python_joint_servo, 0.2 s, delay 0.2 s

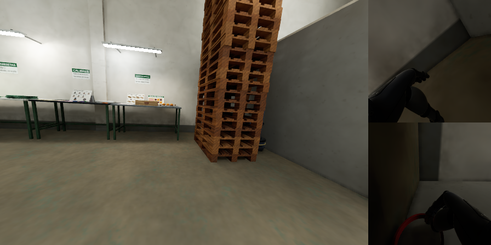R joints 28 6 -24 47 -79 -36 52, 707 -293 82, 46 -73 -51, 88 32 34, 0, tips 13 39 124, 16 53 126, 4 52 124, -12 46 120, -28 49 109. L joints 41 4 -24 45 -5 -22 26, 777 148 135, 44 -3 -90, -89 7 -44, 96, tips 15 12 123, 21 -106 124, 4 -106 125, -13 -107 122, -28 -104 102. Torso joints 55. Base. Camera -2328 1939 939, 97 -17 -17, -16 -99 6
right.servo_j([0.492, 0.111, -0.412, 0.814, -1.371, -0.621, 0.903])
right.gripper.move(0.000)
right.move_thumb(0.013, 0.039, 0.124)
right.move_index(0.016, 0.053, 0.126)
right.move_middle(0.004, 0.052, 0.124)
right.move_ring(-0.012, 0.046, 0.120)
right.move_little(-0.028, 0.049, 0.109)
left.servo_j([0.717, 0.076, -0.419, 0.791, -0.083, -0.381, 0.458])
left.gripper.move(0.096)
left.move_thumb(0.015, 0.012, 0.123)
left.move_index(0.021, -0.106, 0.124)
left.move_middle(0.004, -0.106, 0.125)
left.move_ring(-0.013, -0.107, 0.122)
left.move_little(-0.028, -0.104, 0.102)
torso.move(0.055)
base.move(0.000, 0.000, 0.000)

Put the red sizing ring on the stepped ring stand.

right.servo_j([0.550, 0.072, -0.396, 0.793, -1.330, -0.625, 0.821])
right.move_thumb(0.019, 0.062, 0.113)
right.move_index(0.020, 0.035, 0.118)
right.move_middle(0.004, 0.048, 0.122)
right.move_ring(-0.012, 0.046, 0.121)
right.move_little(-0.028, 0.050, 0.109)
